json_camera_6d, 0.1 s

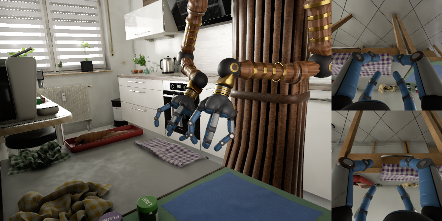R 18 89 1017, -51 83 -24, -2 -29 -96, 106, tips 0 -63 179, 63 0 179, 0 63 179, -62 0 178. L 146 117 811, -30 95 -6, 95 29 -13, 60, tips 0 40 179, 40 0 179, 0 -40 179, -40 0 179. Base. Camera 1100, -5 -97 -22
{"right": {"position": [0.018, 0.089, 1.017], "rotation": [0.862, 0.481, -0.161, -0.018, -0.288, -0.958], "gripper": 0.106, "thumb": [0.000, -0.063, 0.179], "index": [0.063, 0.000, 0.179], "middle": [0.000, 0.063, 0.179], "ring": [-0.062, 0.000, 0.178]}, "left": {"position": [0.146, 0.117, 0.811], "rotation": [0.109, 0.096, 0.989, 0.946, 0.295, -0.133], "gripper": 0.060, "thumb": [0.000, 0.040, 0.179], "index": [0.040, 0.000, 0.179], "middle": [0.000, -0.040, 0.179], "ring": [-0.040, 0.000, 0.179]}, "base": [0.000, 0.000, 0.000]}

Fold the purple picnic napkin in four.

{"right": {"position": [0.018, 0.074, 1.011], "rotation": [0.891, 0.427, -0.151, -0.054, -0.229, -0.972], "gripper": 0.110, "thumb": [0.000, -0.064, 0.179], "index": [0.064, 0.000, 0.179], "middle": [0.000, 0.064, 0.179], "ring": [-0.064, 0.000, 0.178]}, "left": {"position": [0.154, 0.104, 0.806], "rotation": [0.105, 0.106, 0.989, 0.943, 0.305, -0.133], "gripper": 0.060, "thumb": [0.000, 0.040, 0.179], "index": [0.040, 0.000, 0.179], "middle": [0.000, -0.040, 0.179], "ring": [-0.040, 0.000, 0.179]}, "base": [0.000, 0.000, 0.000]}
